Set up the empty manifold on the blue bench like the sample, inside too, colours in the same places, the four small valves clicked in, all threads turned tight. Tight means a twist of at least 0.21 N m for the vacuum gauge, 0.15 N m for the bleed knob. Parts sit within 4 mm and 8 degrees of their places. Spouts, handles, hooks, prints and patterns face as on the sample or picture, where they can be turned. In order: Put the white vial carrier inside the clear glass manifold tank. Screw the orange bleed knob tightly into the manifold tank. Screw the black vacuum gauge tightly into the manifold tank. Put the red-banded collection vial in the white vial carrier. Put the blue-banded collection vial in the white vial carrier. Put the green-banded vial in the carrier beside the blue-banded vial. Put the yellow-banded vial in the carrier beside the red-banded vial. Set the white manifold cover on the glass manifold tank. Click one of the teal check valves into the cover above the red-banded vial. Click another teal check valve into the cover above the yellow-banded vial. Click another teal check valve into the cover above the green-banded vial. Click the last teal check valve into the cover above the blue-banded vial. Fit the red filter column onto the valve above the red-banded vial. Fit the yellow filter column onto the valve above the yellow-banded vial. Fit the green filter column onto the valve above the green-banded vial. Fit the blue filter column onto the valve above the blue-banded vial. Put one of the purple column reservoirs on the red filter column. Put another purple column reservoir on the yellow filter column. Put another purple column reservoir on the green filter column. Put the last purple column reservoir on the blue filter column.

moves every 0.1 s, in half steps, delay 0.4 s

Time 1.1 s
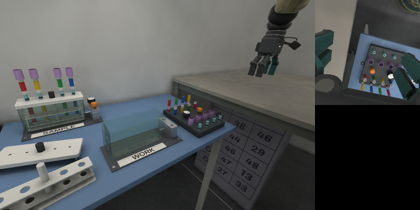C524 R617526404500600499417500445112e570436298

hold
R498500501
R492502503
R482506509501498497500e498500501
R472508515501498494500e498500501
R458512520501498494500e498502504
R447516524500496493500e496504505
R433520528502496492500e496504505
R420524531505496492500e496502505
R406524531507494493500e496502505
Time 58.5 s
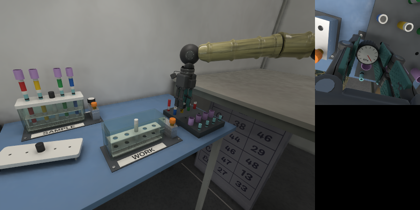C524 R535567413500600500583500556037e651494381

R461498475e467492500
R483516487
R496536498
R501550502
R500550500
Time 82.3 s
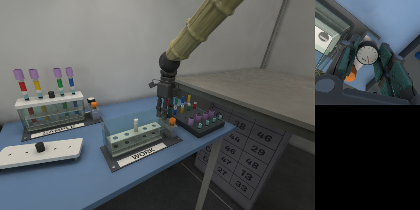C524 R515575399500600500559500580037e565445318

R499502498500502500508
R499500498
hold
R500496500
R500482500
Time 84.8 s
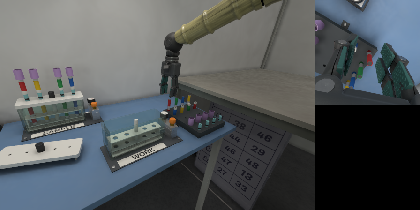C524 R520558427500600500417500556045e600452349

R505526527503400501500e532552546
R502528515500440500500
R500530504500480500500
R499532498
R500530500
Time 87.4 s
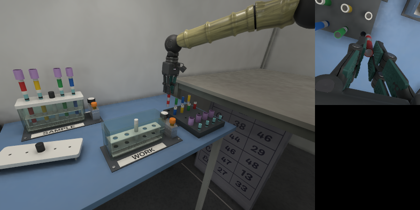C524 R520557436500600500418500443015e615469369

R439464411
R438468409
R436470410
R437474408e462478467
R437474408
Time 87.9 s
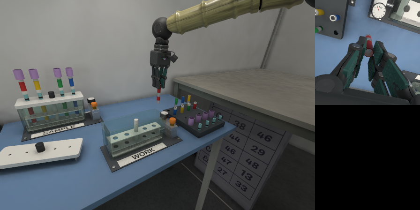C524 R506546416500600501418501443015e608459359

R439474411
R437476408
R437482408e456486464
R439486411e456490468
R444494419
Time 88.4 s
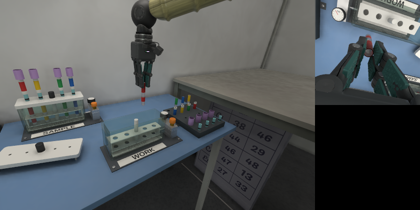C524 R487537389500600501418501443015e597452348

R451500429
R464514447
R478528469
R491546486497500499500
R498564497e487516517
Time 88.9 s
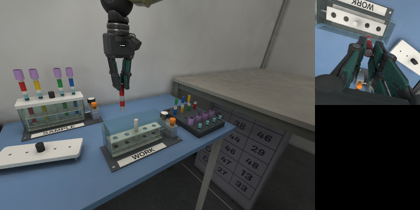C524 R471534366500600501418501443015e585447337

R500570500e488518519
R500566500e488516515
R500550500e489512509
R500530500e494506506
R502514499
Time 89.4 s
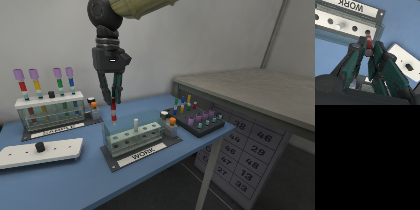C524 R467545359500600500418500443015e578449335

R502506499
hold
hold
hold
R499506498
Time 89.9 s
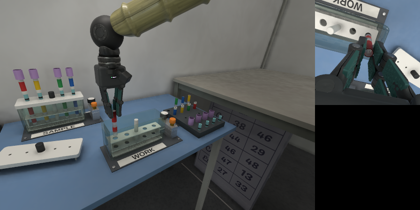C524 R467555359500600500418500443015e576452338

R497514499
R498522501
R498528501
R500532500
R500534500
R500532500501500502500
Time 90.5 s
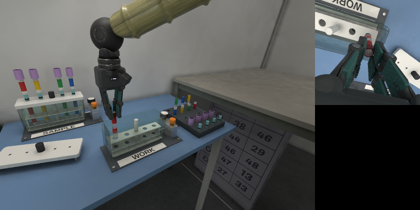C524 R467557359500600500418500443015e575452338

R502532499
R501526497e495510510
R499516498
R500508500
hold
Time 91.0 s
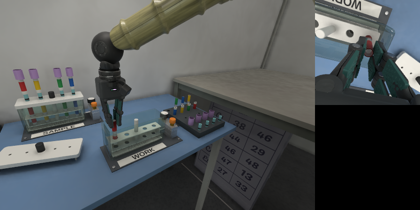C524 R467565360500600500418500443015e572454339

hold
hold
R500498500500500500510
R500498500500500500507
hold
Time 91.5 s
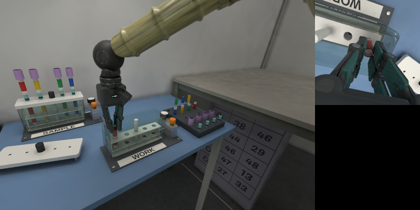C524 R467569359500600500418500443015e571456341

hold
R499498498
R499480498
R500462500
R504450502
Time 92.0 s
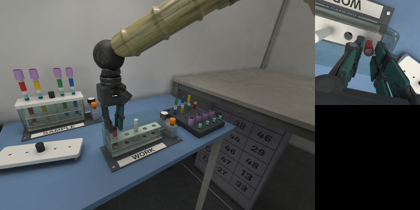C524 R467569360500600500418500443022e571456341

R507448507
R519456526
R534466542e540496518
R550478561e549500528
R559484574e555502531
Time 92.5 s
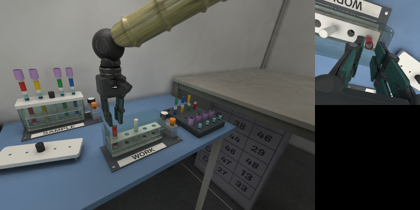C524 R467561360500600500418500443022e574453339

R565488580e558504532
R570492584e559508534
R572496587e558510532
R573500589e555512531
R570502588e554516532
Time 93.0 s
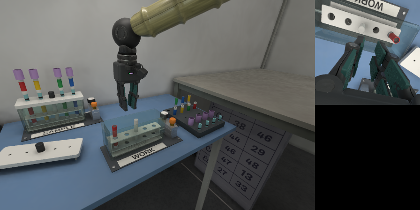C524 R479554375500600500418500443022e585452344

R570504588e551518532
R573504589e550518530
R572504587e549520528
R571506585e546522528
R569508587e544524529
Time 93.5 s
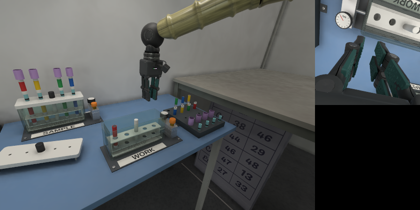C524 R498553398500600500418499443022e601455353

R570508588e542526528
R572508587e539528528
R571512585e536528527
R569514587e532530527
R566516581e528530525
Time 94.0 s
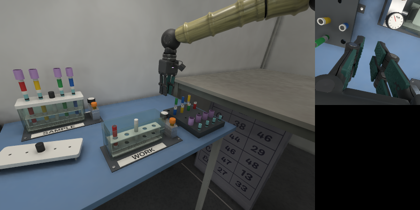C524 R516555420500600499418499443022e615461362

R561518575e524530523
R552522564e518528522
R542526551e515526519
R527532535e508522516
R516536521e503518512
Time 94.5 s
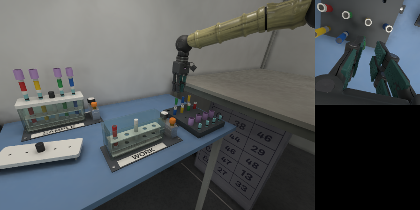C524 R537559445500600499418499443022e624470369

R506538510e501514509
R503542501e499514510
R499534498
R499522498
R499508498
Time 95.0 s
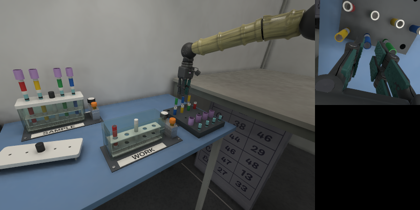C524 R546567456500600499418500443022e628477375

hold
hold
R499500498500500500488
hold
hold
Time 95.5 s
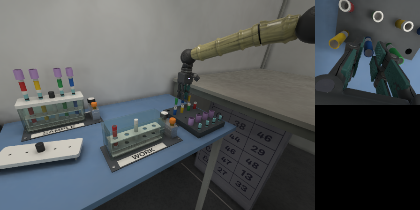C524 R546574456500600500418500443022e627479376

hold
R500492500
R500480500500500500494
R499458498
R497434495
R493414488e505472478
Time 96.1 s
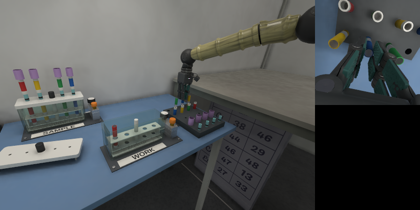C524 R546574456500600500418500443015e627479376

R487404475e505468473
R477406460e499460468
R465414441e494456464
R454428427e492456460
R449444416e490458461
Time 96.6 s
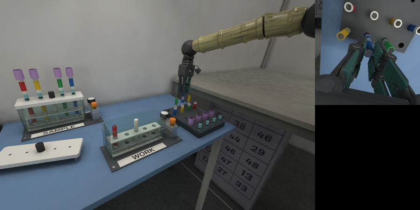C524 R545561455500600500418500443015e628474373

R445458409e487460461
R443468406e484462463
R441474403e482466464
R441480403e480468465
R442484404e478470465
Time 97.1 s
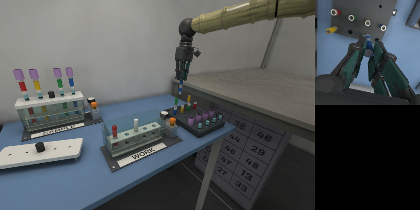C524 R536540439500600500418500443015e627463363

R442486404e473470465
R441490403e471472466
R440494401e469474465
R444502408e468478468
R451510420e471484476
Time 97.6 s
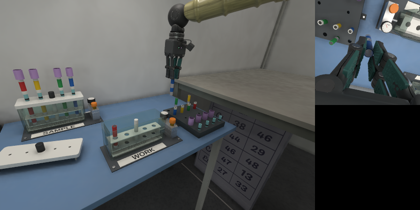C524 R521534416500600500418500443015e621453353

R464520440e476492484
R478532465e483498496
R489548483e488506507
R497564495e488512515
R500572500e487514517
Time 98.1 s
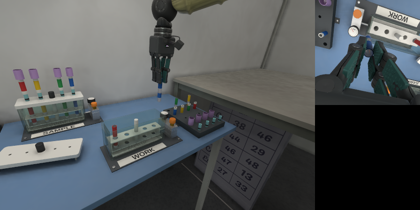C524 R505533388500600500418500443015e612446343

R500566500e487514517
R500552500e490510514
R500534500e491508508
R500516500e498504504
hold
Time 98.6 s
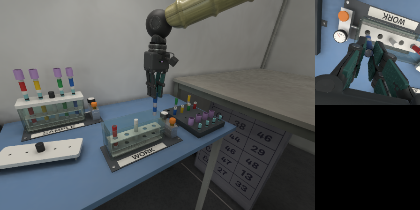C524 R502547383500600500418500443015e608448345

hold
hold
hold
R502506499
R502514499
